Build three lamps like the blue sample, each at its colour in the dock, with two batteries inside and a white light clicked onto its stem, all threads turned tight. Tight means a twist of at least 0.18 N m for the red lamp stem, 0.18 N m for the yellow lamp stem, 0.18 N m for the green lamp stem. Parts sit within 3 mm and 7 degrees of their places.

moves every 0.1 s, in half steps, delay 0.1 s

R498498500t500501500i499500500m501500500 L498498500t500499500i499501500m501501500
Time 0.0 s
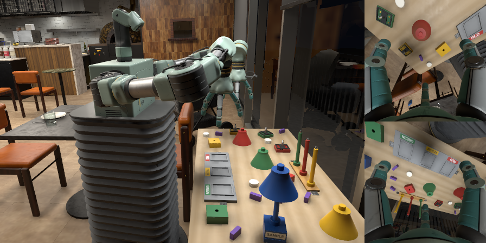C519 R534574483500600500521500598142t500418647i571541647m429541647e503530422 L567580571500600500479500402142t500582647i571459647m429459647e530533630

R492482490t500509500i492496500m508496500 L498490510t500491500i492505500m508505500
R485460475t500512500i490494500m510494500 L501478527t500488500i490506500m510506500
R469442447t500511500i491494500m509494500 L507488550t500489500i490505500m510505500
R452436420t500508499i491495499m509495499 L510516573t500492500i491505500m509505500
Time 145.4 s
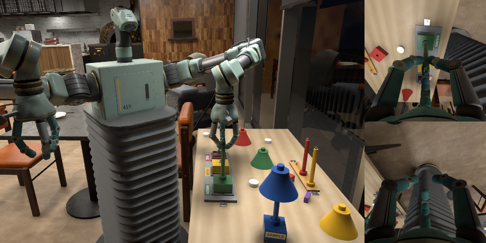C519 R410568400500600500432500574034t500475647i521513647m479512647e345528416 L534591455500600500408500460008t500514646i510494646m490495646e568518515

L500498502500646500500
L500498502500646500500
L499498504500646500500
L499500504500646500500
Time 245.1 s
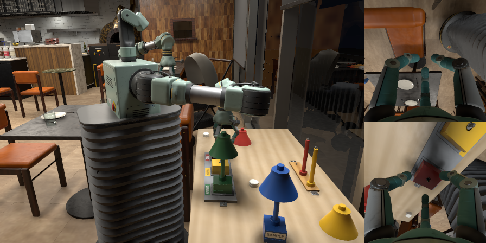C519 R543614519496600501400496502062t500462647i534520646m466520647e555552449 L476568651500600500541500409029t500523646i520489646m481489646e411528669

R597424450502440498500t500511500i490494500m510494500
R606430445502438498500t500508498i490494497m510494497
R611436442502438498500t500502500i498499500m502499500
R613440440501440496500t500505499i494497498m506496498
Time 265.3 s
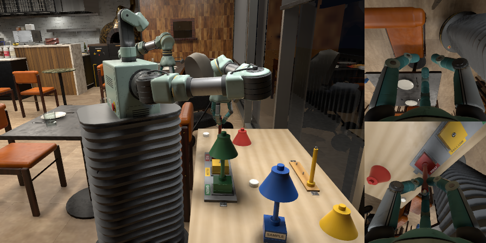C519 R539592520499600500400499497009t500487646i511505645m490506646e556539452 L476568651500600500541500409029t500523646i520489646m481489646e411528669

R498496500500644500500
R498496500500644500500
R498496498500644500500
R498496498498644500500
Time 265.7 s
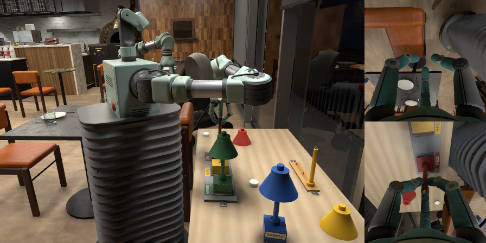C519 R539592520499600500430499571009t500487646i511506645m490506646e557544453 L476568651500600500541500409029t500523646i520489646m481489646e411527669

R498496498498636500500
R498496500500598500500
hold
Rt500508496i492498496m508489494
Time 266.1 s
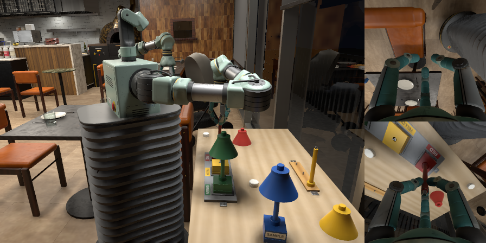C519 R539592520499600500498500600009t500487646i511506645m490505646e557549455 L476568651500600500541500409029t500523646i520489646m481489646e411527669

hold
hold
Rm509490493
hold
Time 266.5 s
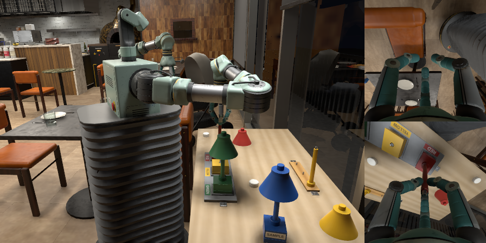C519 R539592520499600500507500600009t500486646i510506645m489505646e557550455 L476568651500600500541500409029t500523646i520489646m481489646e411527669

hold
R496494497
hold
Ri493496496m510491493
R498494498
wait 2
R498494498500456500500t500504498i497498498m505495497
R498496498500410498500t500501500i499500500m501500500
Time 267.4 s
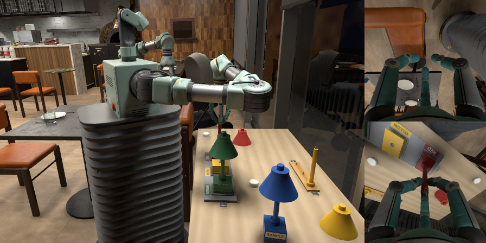C519 R539592520499600500506500600009t500486646i510506645m489505646e557549455 L476568651500600500541500409029t500523646i520489646m481489646e411527669

R498496498500374498500t500499500i501501500m499501500
R498496498500362500500t500497500i502501500m498502500
R498496498500358500500t500496499i503500499m497502499
R498498498500358500500t500495500i505501500m494504500
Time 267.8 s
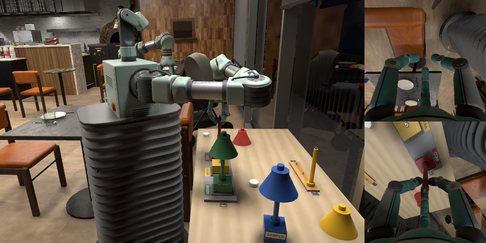C519 R539592520500600500442500581014t500484646i513509646m487506647e557545454 L476568651500600500541500409029t500523646i520489646m481489646e411527669

R500498498500358500500i505502500m495504500
R498498498500358500500i504502501
R498498498500356500500t500499500
R498498498502356500500t500499500m499501500
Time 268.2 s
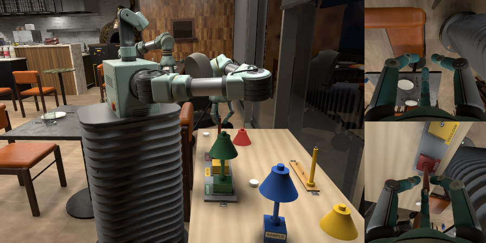C519 R539592520500600500401500513024t500480646i517510646m482509646e557540453 L476568651500600500541500409029t500523646i520489646m481489646e411527669

R498498498502356500500m500501500
R498498498500358500500
R498498498500358500500
R498496498500358500500e494466499
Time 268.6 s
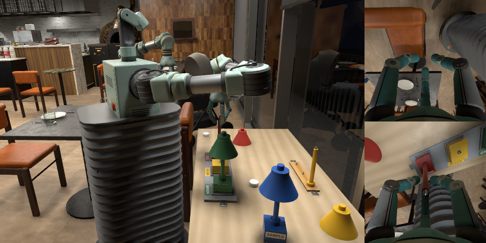C519 R539592520500600500423500437026t500479646i518510646m482510646e556536452 L476568651500600500541500409029t500523646i520489646m481489646e411527669

R498496498500356500500
R498498498500356500500
R498498498502356500500
R498498498502358500500
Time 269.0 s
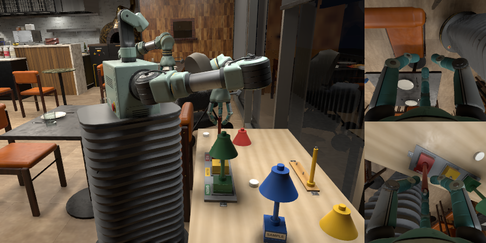C519 R539592520500600500494500400026t500479646i518510646m482510646e555530452 L476568651500600500541500409029t500523646i520489646m481489646e411528669

R498498498502358500500
R498498498500358500500
R500498500500356500500
R498498498500356500500
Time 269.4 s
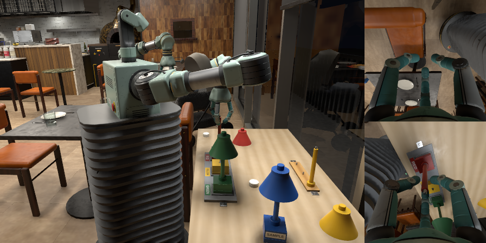C519 R539592520500600500568500427026t500479646i518510646m482510646e554527452 L476568651500600500541500409029t500523646i520489646m481489646e411528669

R498498498500356500500
R498498498500358500500
R498498498500358500500
R498496498500358500500e495476503
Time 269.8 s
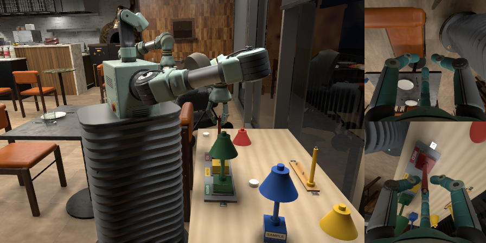C519 R539592520500600500600500500026t500479646i518510647m482510646e553524452 L476568651500600500541500409029t500523646i520489646m481489646e411528669

R498498498500356500500
R498496500500364500500
R498498500500402500500
R498498498500446500500
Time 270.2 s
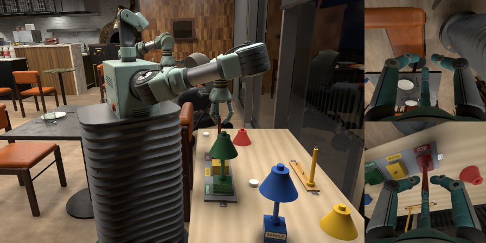C519 R539592520500600500570500571026t500479646i518510646m482510646e553521453 L476568651500600500541500409029t500523646i520489646m481489646e411528669

hold
hold
hold
hold
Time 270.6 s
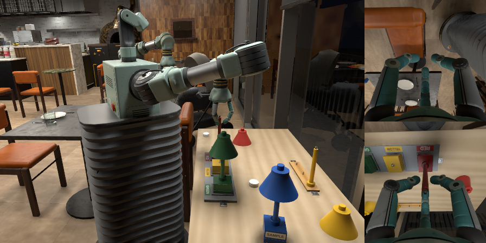C519 R539592520500600500559500581026t500479646i518510647m482510646e552520453 L476568651500600500541500409029t500523646i520489646m481489646e411528669

Rt500508500i496498500m507496500
Rt500510500m508495500
Rt500505500i496497500m504498500
Rt500504500i496497500m504497500
Rt500499500i496497500
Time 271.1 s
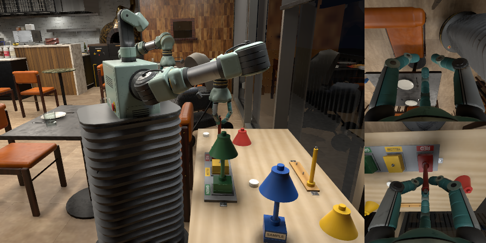C519 R539592520500600500559500581014t500486647i514508647m488507647e552520453 L476568651500600500541500409029t500523646i520489646m481489646e411528669

Rt500502499i498499499m503499499
Rt500507496i492496495m508496495
Rt500512494i487493491m514493491
R500498498500524500500t500513493i485492490m515491490
R498496498500568500500i486492491m514492491
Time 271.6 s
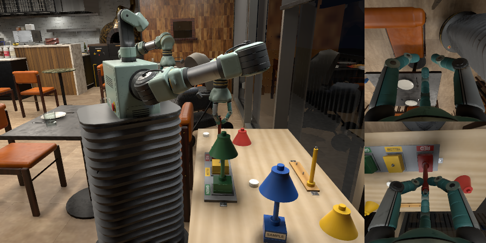C519 R539592520500600500559500581009t500488646i512506646m490506646e552520453 L476568651500600500541500409029t500523646i520489646m481489646e411528669

R498496500500608500500t500512494
R498496500500632500500
R500496498500640500500
R500496498500642500500e504516501
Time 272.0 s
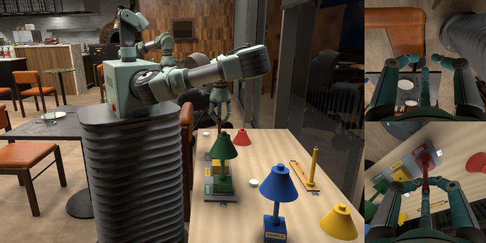C519 R539592520500600500594501534009t500488646i512506646m491506646e553522453 L476568651500600500541500409029t500523646i520489646m481489646e411528669

R498496498500644498500
R498496498500644498500i484493491m512490491
R498496498500644498500
R498496498500644500500
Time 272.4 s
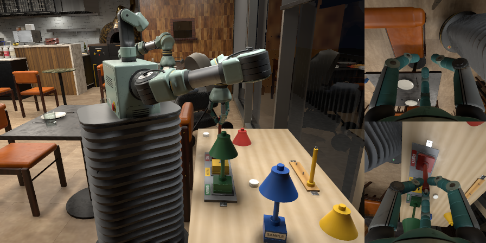C519 R539592520500600500589500455009t500488646i512506646m491506645e554525452 L476568651500600500541500409029t500523646i520489646m481489646e411528669

R498496498500644500500
R498496498500644500500
R498496498500642500500
R498496498500642500500e503518505
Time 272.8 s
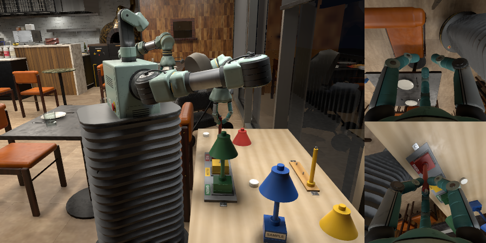C519 R539592520500600500528500404009t500488646i512506646m491506645e555529452 L476568651500600500541500409029t500523646i520489646m481489646e411528669

R498496500500642498500
R498496500500644500500
R498496500500644500500m512489492
R498496498500644500500
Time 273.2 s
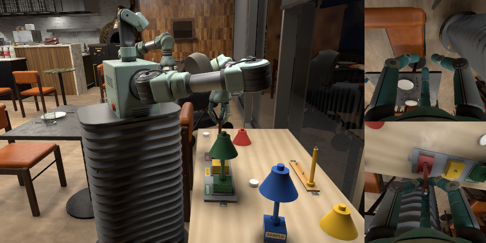C519 R539592520500600500450500414009t500488646i512506646m491506645e555532452 L476568651500600500541500409029t500523646i520489646m481489646e411528669

R498496498498644500500
R498496498498644500500
R498496498498644500500
R498496498500644500500
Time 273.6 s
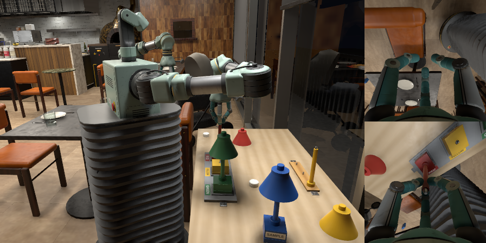C519 R539592520500600500402500478009t500488646i512506646m491506646e556537452 L476568651500600500541500409029t500523646i520489646m481489646e411528669

R498496498500642500500e503524507
R496496497500642500500
R498496498500642500500
R498496498500644500500
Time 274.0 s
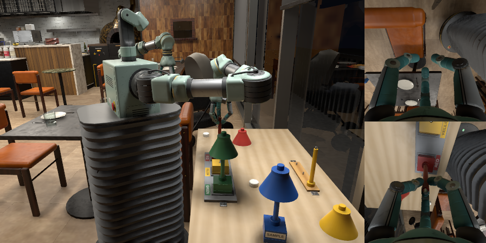C519 R539592520500600500417500556009t500488646i512506646m491506646e557541453 L476568651500600500541500409029t500523646i520489646m481489646e411527669

R498496500500644500500
R498496500500644500500
R498496500500618500500
R498496498500576500500
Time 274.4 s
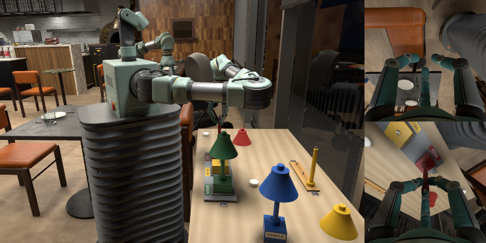C519 R539592520500600500484500599009t500488646i512506646m491506646e557547454 L476568651500600500541500409029t500523646i520489646m481489646e411527669

hold
Rt501512494i484494491m511489491
hold
hold
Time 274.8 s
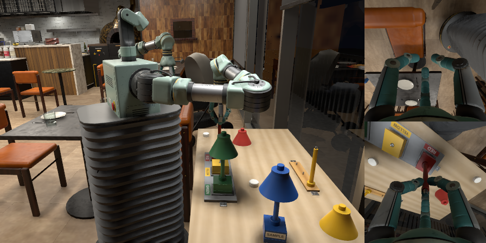C519 R539592520500600500507500600009t500488646i512506646m490506646e557549454 L476568651500600500541500409029t500523646i520489646m481489646e411527669

R498496500500454500500t501509496i488495494m509491494
R498496500500408500500t500503498i496498498m503497498
R498494498500374500500t500499500i501500500m500501500
R498496498500362500500t500498500i503500500m499502500
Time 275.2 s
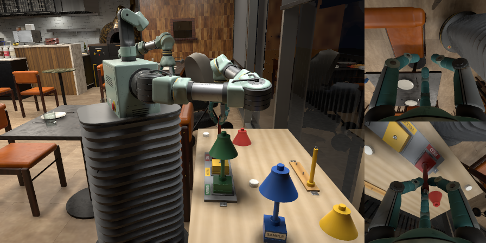C519 R539592520500600500478500598010t500487646i511508646m489505646e557548454 L476568651500600500541500409029t500523646i520489646m481489646e411527669

R498496498500358500500t500497500i504500500m498503500
R498498498500356500500t500496500i504501500m497503500
R498498498500356500500t500494500i505503500m495504500
R498498498500356500500i503502500m495503500
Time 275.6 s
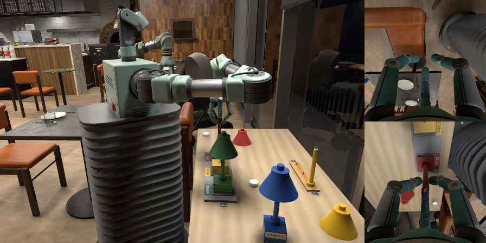C519 R539592520500600500414500551018t500483646i516508646m487508646e557542453 L476568651500600500541500409029t500523646i520489646m481489646e411527669

R498498498502358500500
R498498498502358500500
R498498498502358500500i500501501
R498498498500356500500
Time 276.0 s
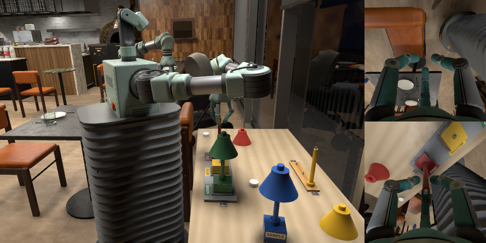C519 R539592520500600500404500473025t500480646i518510646m482510646e556537453 L476568651500600500541500409029t500523646i520489646m481489646e411527669

R498498498500356500500
R498498498500356500500e494466497
R498498498502356500500
R498498498500356500500
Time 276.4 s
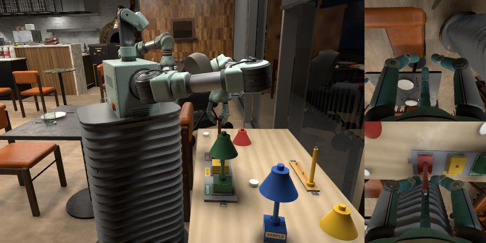C519 R539592520500600500454499411026t500480646i518511647m482510646e556533452 L476568651500600500541500409029t500523646i520489646m481489646e411527669

R498496498500358500500
R498496498500358500500
R498498498502358500500
R498498498502356500500
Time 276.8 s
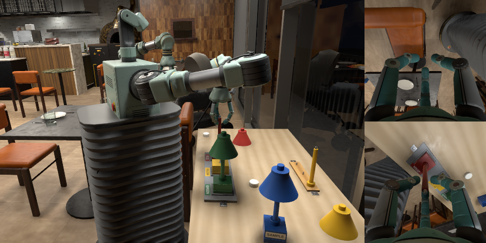C519 R539592520500600499534499406026t500480646i518511647m482510646e555528452 L476568651500600500541500409029t500523646i520489646m481489646e411528669

R498498498502356500500
R498498498500356500500
R498498498500356500500
R498498498500356500500
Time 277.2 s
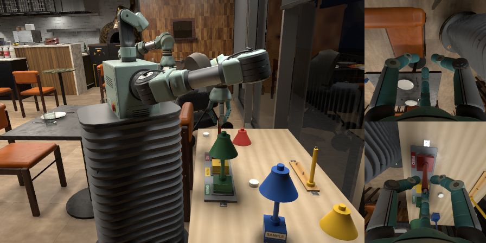C519 R539592520500600500592500460026t500480646i518511647m482510646e554525452 L476568651500600500541500409029t500523646i520489646m481489646e411528669

R500498498500356500500
R498498498500356500500
R498498498500358500500e495476505
R498498498500364500500
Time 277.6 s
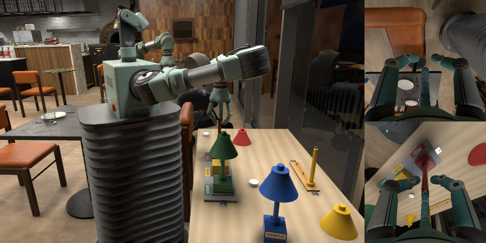C519 R539592520500600500591500540026t500480646i518511647m482510646e553522452 L476568651500600500541500409029t500523646i520489646m481489646e411528669

R498498500500402500500
hold
R498498498500480500500
hold
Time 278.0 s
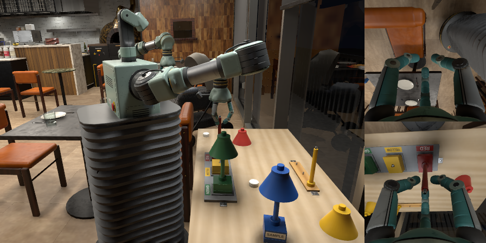C519 R539592520500600500559500581026t500480646i518511647m482510646e552519453 L476568651500600500541500409029t500523646i520489646m481489646e411528669

hold
hold
Rt500507501i495497500m506496501
Rt500509501m508495501
Rt500505500i495497500m504498500
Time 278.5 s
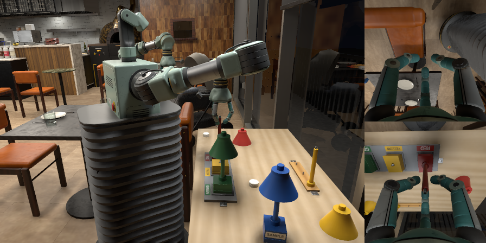C519 R539592520500600500558500581024t500481646i518510647m483510646e552519453 L476568651500600500541500409029t500523646i520489646m481489646e411528669

Rt500504499i495497499m505497499
Rt500504498i496498498m504498498
Rt500508496i492495495m509495495
Rt500511495i489494493m512493493
Rm512493493
R498496500500524500500i490494494
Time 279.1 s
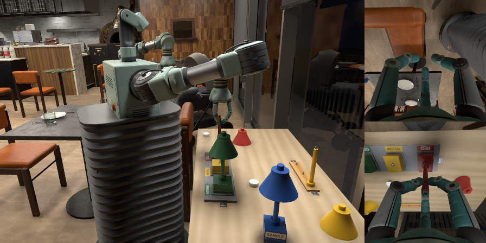C519 R539592520500600500558500581010t500488646i512507646m490506646e552519453 L476568651500600500541500409029t500523646i520489646m481489646e411528669

R498496500500568500500
R500496500500608500500t500510495i489493494m512492493
R500496498502632500500i488494493
R498496498500640500500i487495493m511491493
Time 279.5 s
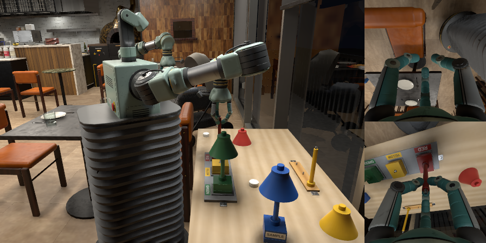C519 R539592520500600499579501561009t500488646i512506646m491507646e553521453 L476568651500600500541500409029t500523646i520489646m481489646e411528669

R498496498500642500500t500511495i486495493
R498496498500644500500t500512494i484494492m513490492
R498496498500644498500i484494491m514489491
R498496498500644498500e504516503
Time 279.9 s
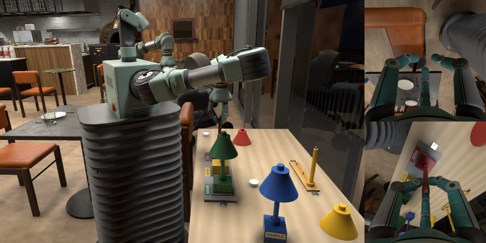C519 R539592520499600500599501485009t500488646i512506646m491507646e554524452 L476568651500600500541500409029t500523646i520489646m481489646e411528669

R498498498500644498500
R498496498500644500500
R498496498500644500500
R498496500500642500500
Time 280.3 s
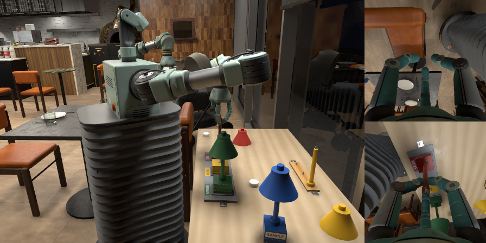C519 R539592520500600500557500418009t500488646i512506646m491507646e554527452 L476568651500600500541500409029t500523646i520489646m481489646e411528669

R498496500500642500500
R498496498500644500500
R498496498500644500500i483494490m513488490e503520505
R498496498500644500500
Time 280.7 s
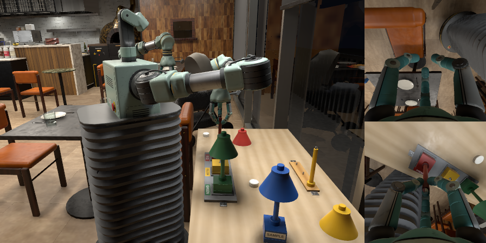C519 R539592520499600500479500402009t500488646i512506646m491507646e555531452 L476568651500600500541500409029t500523646i520489646m481489646e411528669

R498496498498644500500
R498496498498644500500
R498496498498644500500t501513493i483495491
R498496500500642500500
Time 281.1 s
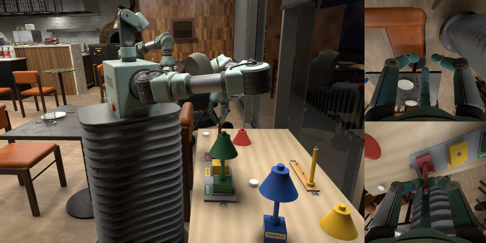C519 R539592520499600500414499449009t500488646i512506646m491506646e556535452 L476568651500600500541500409029t500523646i520489646m481489646e411528669

R498496500500642500500
R498496498500642500500
R498496498498644500500
R498496498498644500500e503520505
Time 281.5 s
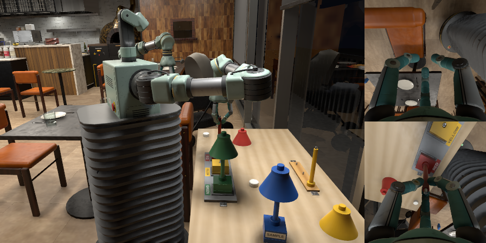C519 R539592520499600500404499527009t500488646i512507646m491506646e556540453 L476568651500600500541500409029t500523646i520489646m481489646e411528669

R498496498500644500500
R498496500500644498500
R498494498500644500500
R498496500500618500500
